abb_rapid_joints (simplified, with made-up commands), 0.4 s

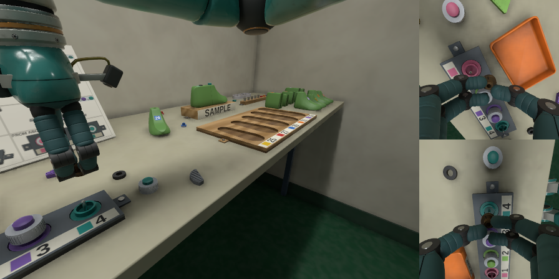R joints 85 52 -66 109 86 -92 -103, 434 -123 927, 0 -1 -100, -100 7 0, 2, tips 0 -11 129, 12 10 131, -12 6 130. L joints 90 41 -69 99 -98 87 45, 472 42 925, 8 -6 -99, 86 -51 10, 3, tips 0 11 130, 12 -11 131, -12 -7 129. Torso joints 467. Base. Head -52 22. Camera 165 -73 1055, 58 -73 -37, -78 -62 0
T_ROB_R: MoveAbsJ [85.0,52.4,-65.7,108.8,86.1,-92.3,-102.5], v10, fine, tool0;
T_ROB_R: g_MoveTo 2.1;
T_ROB_R: Set_thumb [0.0,-11.2,129.4];
T_ROB_R: Set_index [11.5,10.2,131.2];
T_ROB_R: Set_middle [-11.5,5.7,129.6];
T_ROB_L: MoveAbsJ [89.9,41.5,-69.0,98.6,-97.9,86.6,44.8], v10, fine, tool0;
T_ROB_L: g_MoveTo 2.5;
T_ROB_L: Set_thumb [0.0,10.9,129.5];
T_ROB_L: Set_index [11.5,-10.8,130.9];
T_ROB_L: Set_middle [-11.5,-6.6,129.4];
Set_torso [467.5];
Set_base [0.0,0.0,0.0];
Set_head [-51.6,22.0];

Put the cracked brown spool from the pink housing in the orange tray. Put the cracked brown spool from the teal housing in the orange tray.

T_ROB_R: MoveAbsJ [85.1,52.3,-65.6,108.6,86.2,-92.4,-102.6], v10, fine, tool0;
T_ROB_R: g_MoveTo 0.0;
T_ROB_R: Set_thumb [0.0,-9.2,128.3];
T_ROB_R: Set_index [11.5,6.6,129.4];
T_ROB_R: Set_middle [-11.5,6.2,129.3];
T_ROB_L: MoveAbsJ [92.6,35.0,-68.4,84.6,-102.6,83.9,53.9], v200, fine, tool0;
T_ROB_L: g_MoveTo 0.0;
T_ROB_L: Set_thumb [0.0,9.4,128.5];
T_ROB_L: Set_index [11.5,-6.9,128.9];
T_ROB_L: Set_middle [-11.5,-6.6,129.3];
